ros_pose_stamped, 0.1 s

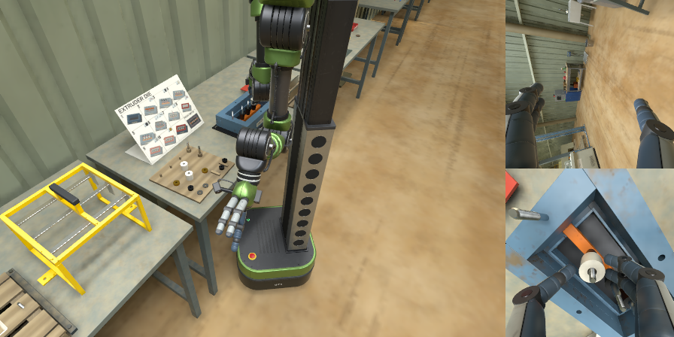R 89 -481 945, -1 1 -100, -28 96 1, 41, tips 0 -30 145, 12 29 147, -12 29 147. L 260 664 1246, 36 87 -34, -13 -32 -94, 126, tips 0 75 145, 12 -74 147, -12 -74 147. Base. Camera 252 1067 1846, -8 -73 -68, -100 10 1
right_pose: {position: {x: 0.0893, y: -0.4814, z: 0.9446}, orientation: {x: 0.140, y: -0.990, z: -0.006, w: 0.002}}
right_gripper: {position: 0.0412}
right_thumb: {thumb_x: 0.0000, thumb_y: -0.0296, thumb_z: 0.1450}
right_index: {index_x: 0.0115, index_y: 0.0286, index_z: 0.1469}
right_middle: {middle_x: -0.0115, middle_y: 0.0287, middle_z: 0.1465}
left_pose: {position: {x: 0.2600, y: 0.6637, z: 1.2462}, orientation: {x: -0.803, y: 0.158, z: -0.112, w: 0.563}}
left_gripper: {position: 0.1261}
left_thumb: {thumb_x: 0.0000, thumb_y: 0.0752, thumb_z: 0.1454}
left_index: {index_x: 0.0115, index_y: -0.0741, index_z: 0.1465}
left_middle: {middle_x: -0.0115, middle_y: -0.0741, middle_z: 0.1465}
base: {forward: 0.0000, left: 0.0000, turn_left: 0.000}

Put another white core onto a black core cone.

right_pose: {position: {x: 0.1023, y: -0.4779, z: 0.9803}, orientation: {x: 0.170, y: -0.985, z: -0.015, w: 0.003}}
right_gripper: {position: 0.0415}
right_thumb: {thumb_x: 0.0000, thumb_y: -0.0290, thumb_z: 0.1450}
right_index: {index_x: 0.0115, index_y: 0.0288, index_z: 0.1468}
right_middle: {middle_x: -0.0115, middle_y: 0.0292, middle_z: 0.1464}
left_pose: {position: {x: 0.2599, y: 0.6637, z: 1.2462}, orientation: {x: -0.803, y: 0.158, z: -0.112, w: 0.564}}
base: {forward: 0.0001, left: 0.0000, turn_left: 0.000}
